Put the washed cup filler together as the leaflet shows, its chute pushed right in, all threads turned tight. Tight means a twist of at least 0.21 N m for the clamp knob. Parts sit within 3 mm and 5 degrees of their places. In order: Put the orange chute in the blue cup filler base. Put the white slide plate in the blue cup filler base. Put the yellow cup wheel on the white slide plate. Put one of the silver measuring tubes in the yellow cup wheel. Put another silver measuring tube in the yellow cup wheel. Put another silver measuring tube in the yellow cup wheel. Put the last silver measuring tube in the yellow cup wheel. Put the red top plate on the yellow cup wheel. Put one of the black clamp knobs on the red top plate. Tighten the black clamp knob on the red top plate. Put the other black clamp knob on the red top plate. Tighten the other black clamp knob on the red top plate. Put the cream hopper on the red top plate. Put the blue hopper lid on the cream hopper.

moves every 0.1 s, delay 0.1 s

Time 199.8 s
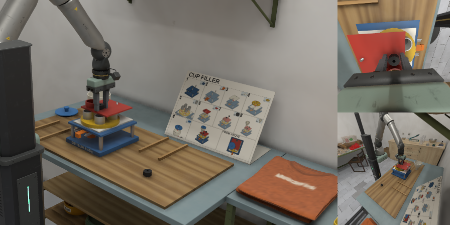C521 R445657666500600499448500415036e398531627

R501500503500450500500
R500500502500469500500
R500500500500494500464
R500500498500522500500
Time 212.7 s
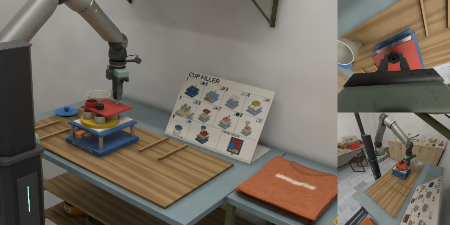C521 R458652686500600501551500414028e412540628

hold
R500502499499500500500
R500505499
R500506499
R500506499
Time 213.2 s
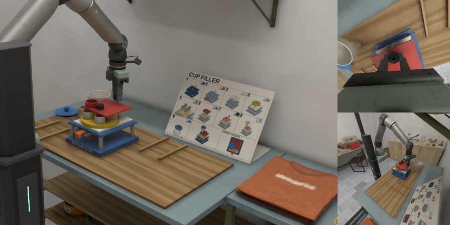C521 R458653685500600500551499414028e413541629

R500506500
R500506500
hold
hold
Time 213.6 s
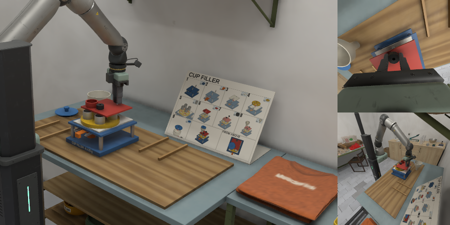C521 R458655685500600500551500414028e414542629

R500502499500524500500
R500502499500549500500
R500502499500557500500
R500502499500557500500
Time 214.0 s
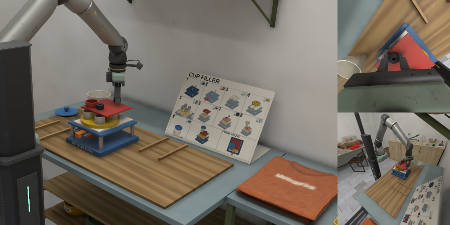C521 R458655685500600500506500400028e411541632

R500502499500557500500
R500502499500557500500
R500502499500557500500
R500502499500558500500
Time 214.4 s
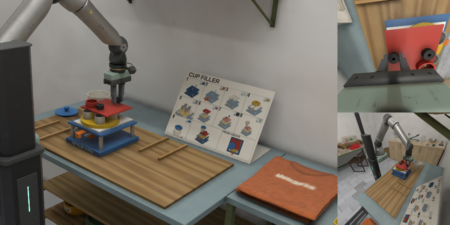C521 R458655685500600500428500431028e406541637

R500502499500557500500
R500502499500557500500
R500502499500557500500
R499502499500557500500
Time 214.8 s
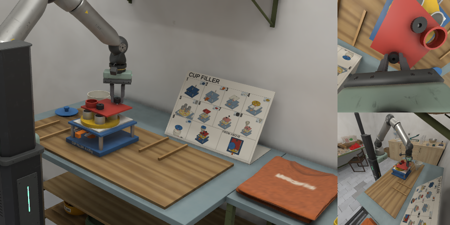C521 R458655685500600500401500511028e400542643

R499502499500557500500
R499502499500558500500
R499502499500557500500
R499502499500557500500
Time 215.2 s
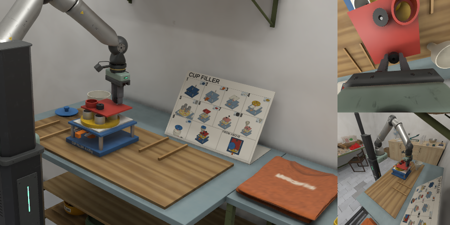C521 R458655685500600500444500583028e395543649

R499502499500558500500
R499502499500557500500
R499502499500557500500
R499502499500558500500
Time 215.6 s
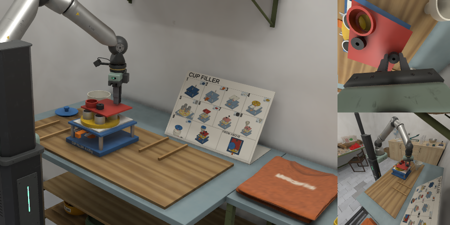C521 R458655685500600500528500596028e389547656

R499502499500557500500
R499501499500557500500
R499501499500557500500
R499501499500557500500
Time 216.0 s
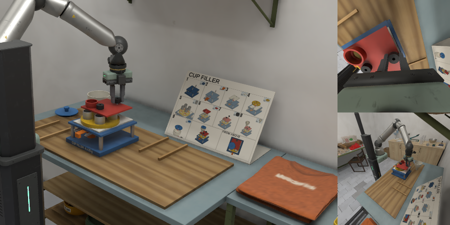C521 R458656685500600500591500540028e383552662

R499501499500557500500
R500501499500557500500
R500501499500557500500
R500501499500554500500
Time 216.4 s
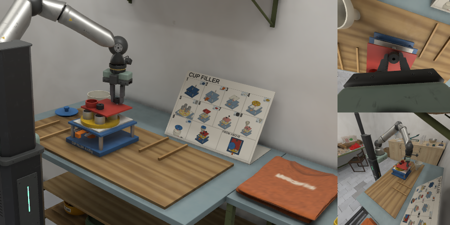C521 R458656685500600500590500456028e379558668

R500501499500534500500
hold
hold
hold
